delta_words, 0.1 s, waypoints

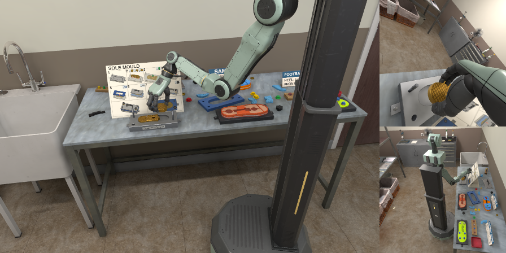R -188 722 1255, -9 99 9, -69 0 -73, 59, tips 20 15 149, 31 89 150, 8 97 150, -13 52 68. Base. Camera 825, -2 57 82, 100 4 0

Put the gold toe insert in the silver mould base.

R right 3 down 8 near 3 ccw 13 close 15t502532494i498483496m500485496r500499500 B500500499
